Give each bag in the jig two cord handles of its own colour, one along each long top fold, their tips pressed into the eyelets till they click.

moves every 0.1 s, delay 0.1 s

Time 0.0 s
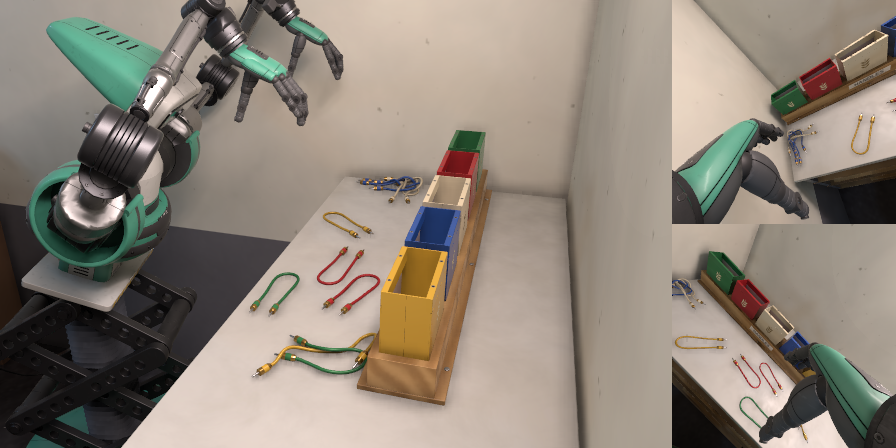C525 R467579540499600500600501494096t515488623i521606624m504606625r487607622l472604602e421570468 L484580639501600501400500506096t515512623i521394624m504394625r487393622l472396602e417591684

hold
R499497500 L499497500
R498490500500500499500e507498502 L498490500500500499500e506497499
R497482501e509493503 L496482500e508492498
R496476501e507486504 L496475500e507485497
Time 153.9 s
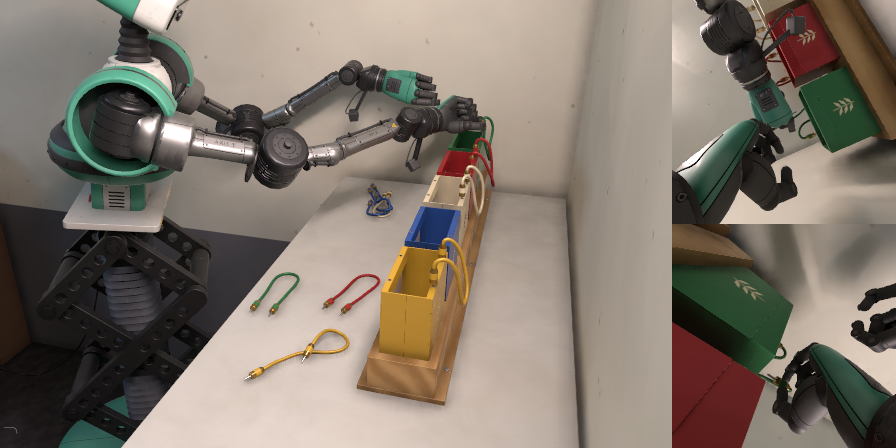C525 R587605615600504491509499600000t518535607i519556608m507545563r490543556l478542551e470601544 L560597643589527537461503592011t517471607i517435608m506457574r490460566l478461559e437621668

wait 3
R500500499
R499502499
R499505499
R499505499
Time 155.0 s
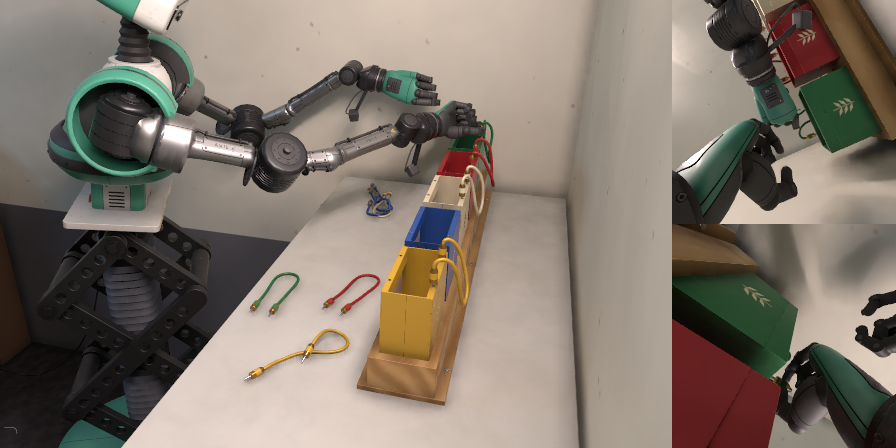C525 R586608614600504491509499600000t518535607i519556607m507545563r490543556l478542551e470604543 L560597643589527537461503592011t517471607i517435608m506457574r490460566l478461559e437621668

R499505499e500501498
R499504500e501500498
R500503500e500500499
R501503500e499499501
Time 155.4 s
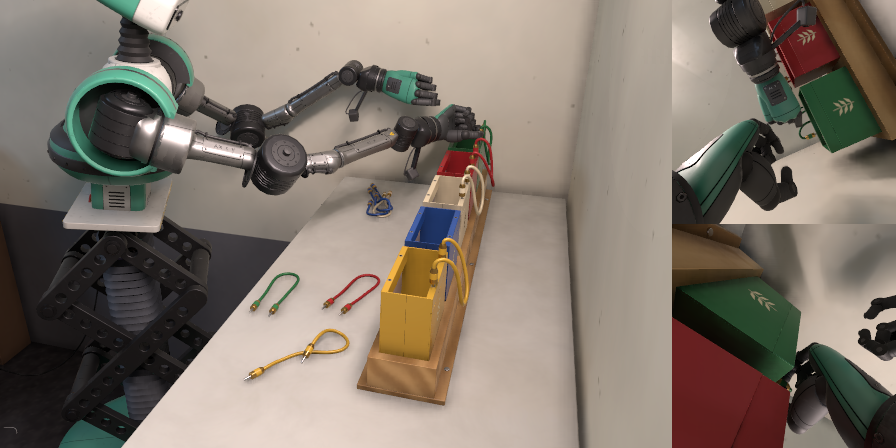C525 R586610614600504491509499600000t518535607i519556607m507545563r490543556l478542551e470604543 L560597643589527537461503592011t517471607i517435608m506457574r490460566l478461559e437621668

R501503500e499499502
R500503500e499500502
R500504500e499501501
R501504500e499500501
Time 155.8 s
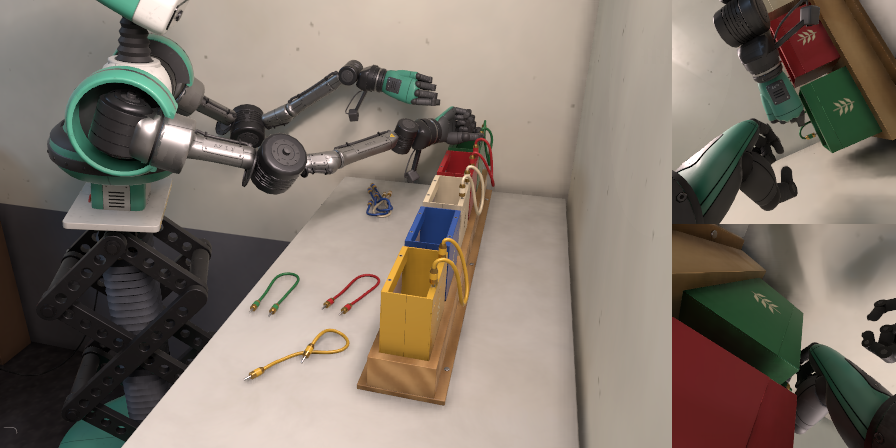C525 R586611614600504492508499600000t518535606i519556607m507545563r490543556l478542551e469604544 L560597643589527537461503592011t517471607i517435608m506457574r490460566l478461559e437621668

R501504499e499501501
R501504499e499502501
R500505499e499502501
R500505500e499501501
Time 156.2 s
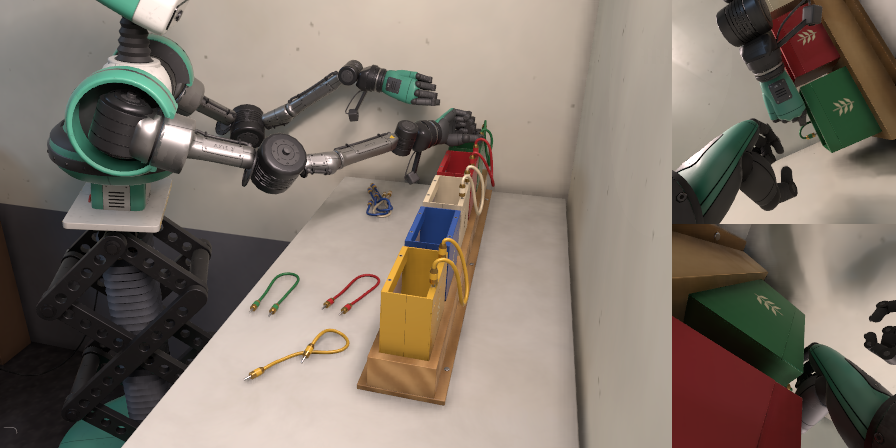C525 R587613614600504492508499600000t517535606i519556607m507545563r490543556l478542551e469604544 L560597643589527537461503592011t517471607i517435608m506457574r490460566l478461559e437621668

Re499501501
hold
R501503499500500500500
hold
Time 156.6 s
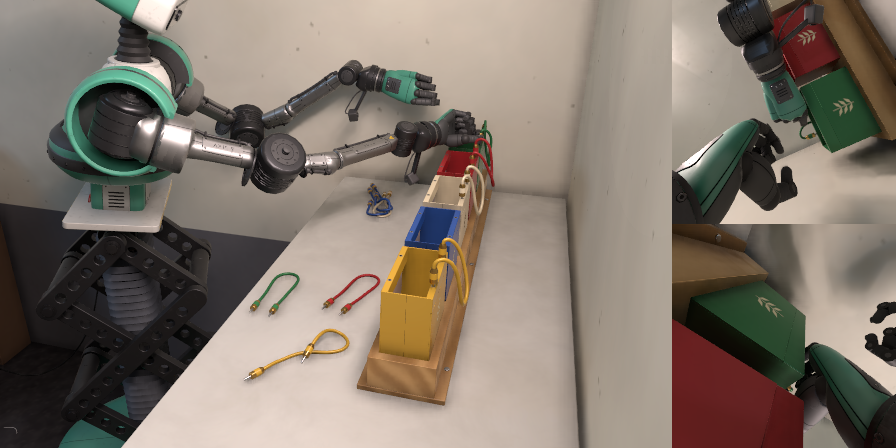C525 R586613614600504492508499600000t517535606i519556607m507545563r490543556l478542551e469604545 L560597643589527537461503592011t517471607i517435608m506457574r490460566l478461559e437621668

hold
hold
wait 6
R500500500
hold
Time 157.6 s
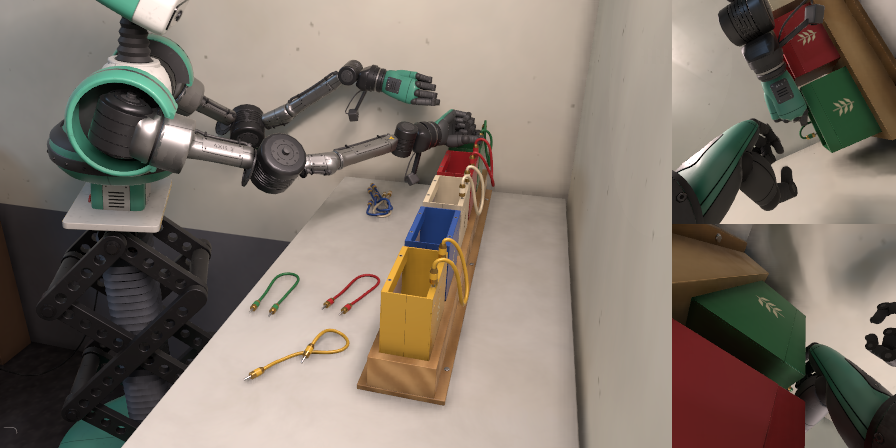C525 R586613614600504492508499600000t517535606i519556607m507545563r490543556l478542551e469604545 L560597643589527537461503592011t517471607i517435608m506457574r490460566l478461559e437621668

hold
hold
R500500500
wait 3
Rt502509496i502490494 L495495491500501500500
Rt501503499i501497498 L489489482500503499500
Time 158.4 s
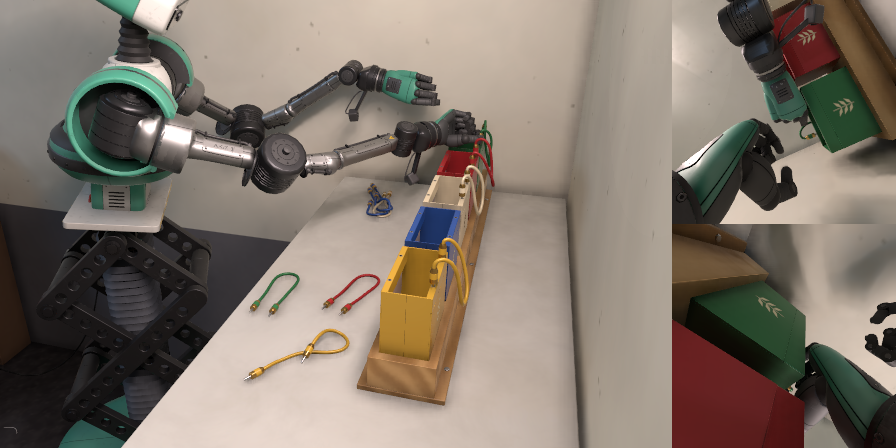C525 R586613614600504492508499600000t517535606i519556607m507545563r490543556l478542551e469604545 L560597643589527537461503592011t517471607i517435608m506457574r490460566l478461559e437621668

Rt500499500i500501500 L482482471501504499500
Rt500499500i500501500 L478479464501505498500
Rt500498500i500502500 L476476460501506498500
Rt500497501i499502500 L475476460500506498500
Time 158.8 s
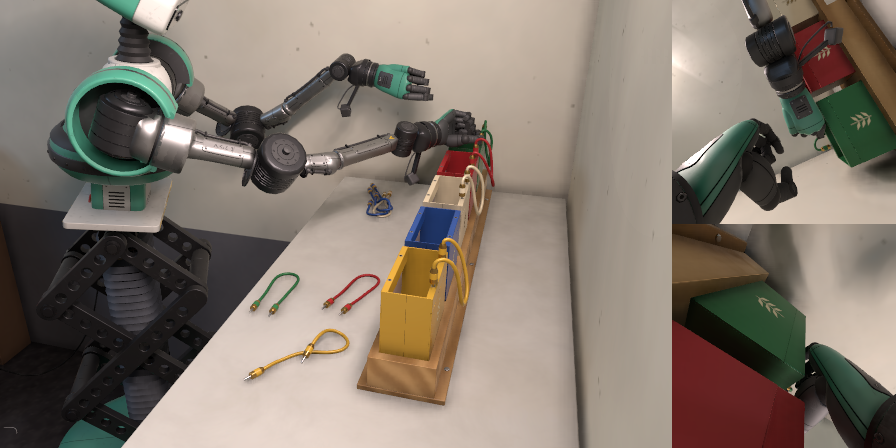C525 R586613614600504492508499600003t517533607i519558608m507545563r490543556l478542551e469604545 L552589630592524531467503594011t517471607i517435608m506457574r490460566l478461559e438622666

R500500499t500494501i499507500m500499502r500499502l500499501 L475475460500506498500
R499499499i499507500m500499506r500497503l501498503 L476476460501506498500
R491494499t501498499m500499509r500498506l501498505e504501483 L476475460501506498500e510497485
R482487500501501500500t501501499r500499505e506501471 L476475459500506498500
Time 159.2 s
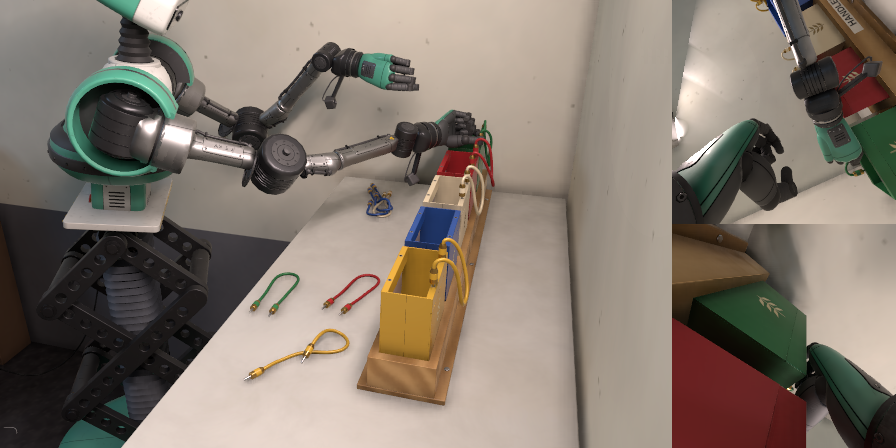C525 R586613614600504492508499600011t517528608i518564608m507543567r490541558l478540553e470605542 L542579613595521523475502597011t517471607i517435608m506457574r490460566l478461559e441621661

R476477501504504504500m499500505e507495470 L475476459500506498500
R474470502507507509500m499500503r500500502l500500502 L475476460501506498500
R477468502509508512500r500500502 L475475461501506498500e514484491
R480472502509509513500i500499500r500500502l500500502 L476475461501506498500e515478496
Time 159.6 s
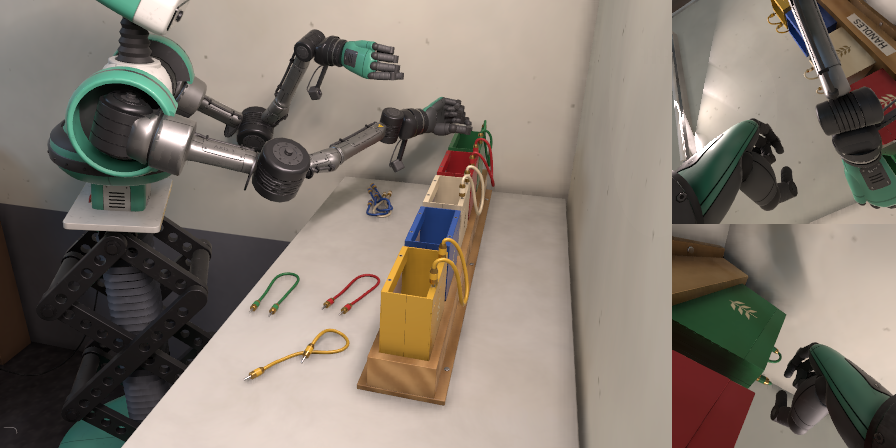C525 R577603614598512486515493599010t518529607i517566608m506543573r490541563l478539557e473601532 L532569595597518515484502599011t517471607i517435608m506457574r490460566l478461559e447617655

R481474501510510513500r500500502 L476476461500506498500e516472500
R480476501510511513500r500500502l500500502 L476476460500506498500e516469500
R478481500510511513500 L476476460501506498500e515467497
R475488499510511512500l501500501 L476476460501506498500e515462496
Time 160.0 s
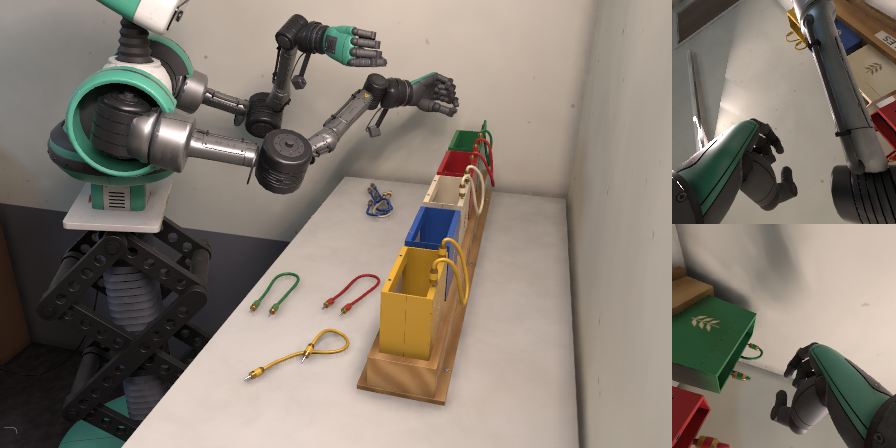C525 R568594614591533475531484594010t518529607i517565608m506543574r490540566l478539559e473598534 L522559578599515508492502600011t517471607i517435608m506457574r490460566l478461559e453605654

R474500499511511512500 L475476460500506498500e514456499
R477511499510511513500 L476477462500506498500e511453499
R482518499510511513500 L480479468501506498500e507456499
R484522499510511513500 L485484475501505499500e504467497
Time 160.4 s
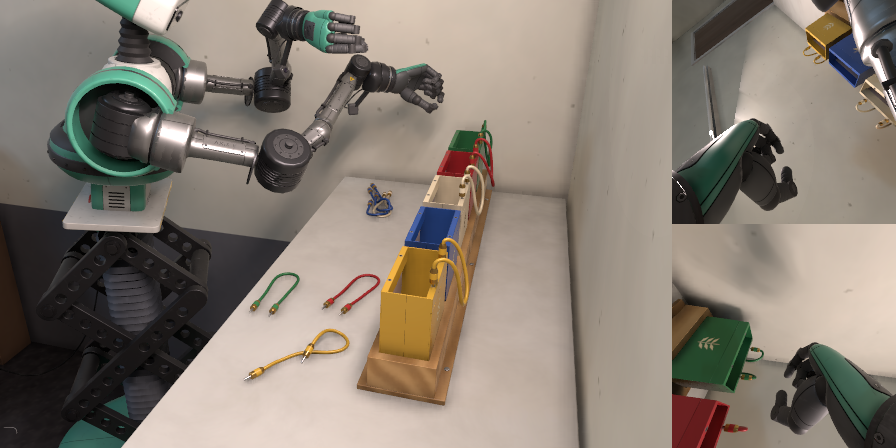C525 R558595613579553469549478585010t518529607i518565608m506543574r490541566l479539560e472601537 L512548561599512500500501600011t517471607i517435608m506457574r490460566l478461559e458586653

R487524499510511513500 L490490483500503499500
R489524500510510513500 L493493488
R490525500510510512500 L496496494500501500500
R491526499510510512500
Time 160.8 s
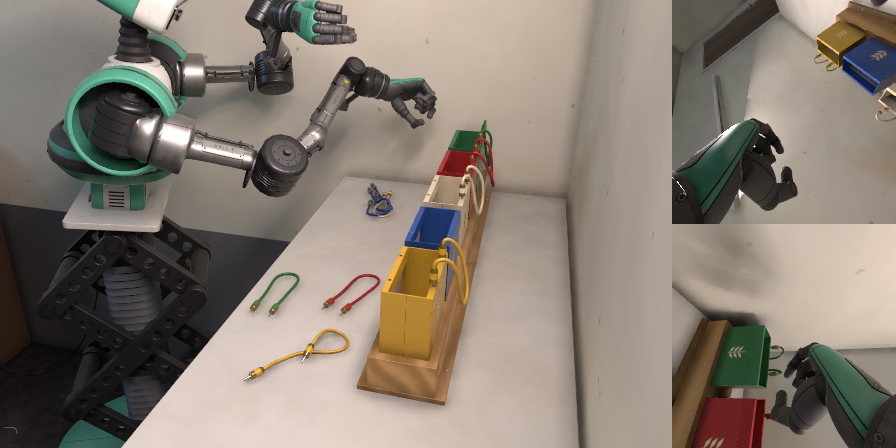C525 R552607613562572467565477573010t518529607i518565608m506543574r490541566l479539560e470605541 L508545554599511497503500600011t517471607i517435608m506457574r490460566l478461559e459581651

R492526499510511513500e499503503
R493526499510511513500e500500501
R494527498510510513500e499501501
R494527499510510513500e499501499
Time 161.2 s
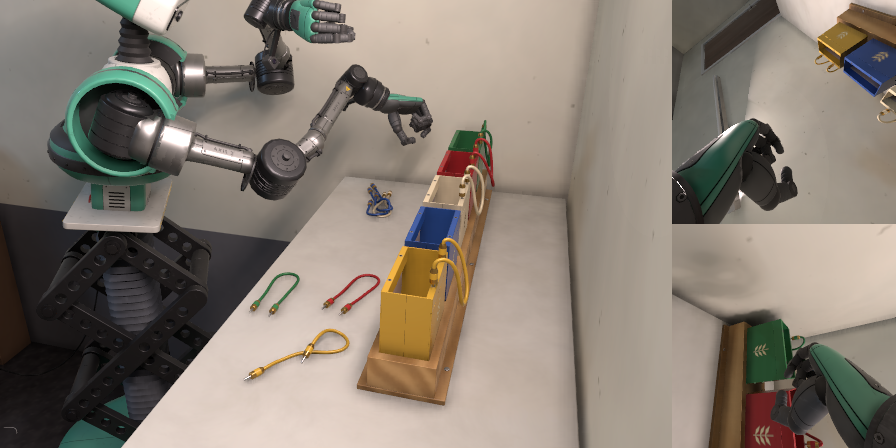C525 R548618613542586471579481558010t518529607i518565608m506543574r490541566l479539560e469607542 L508544554599511496504500600011t517471607i517435608m506457574r490460566l478461559e459581651

R494527498510510513500e499503500
R495528498510510513500e498506501
R495528499511510513500e498503499
R495529498510511513500e498503499
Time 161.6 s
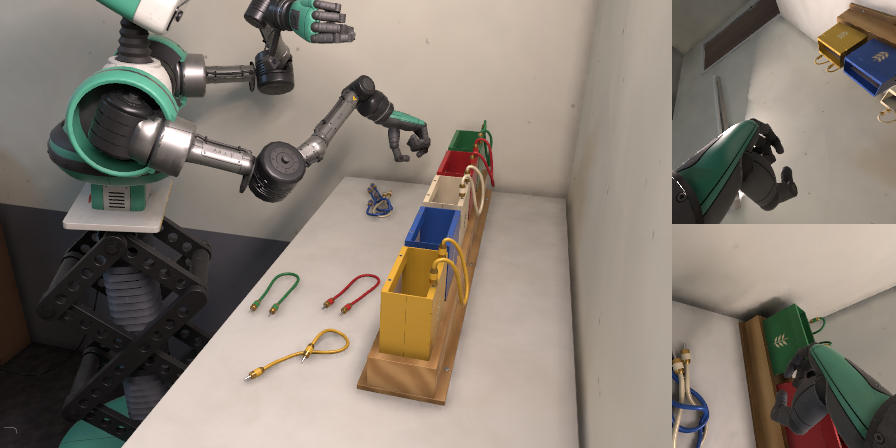C525 R544631612521596479589490544010t518529607i518565608m506543574r490541566l479539560e468608542 L508544554599511496504500600011t517471607i517435608m506457574r490460566l478461559e459581651

R496528498510511512500e497505500
R496528498510510512500e498505500
R498523499509508510500e500501498 L500500500
R499518498507506508500e501500497
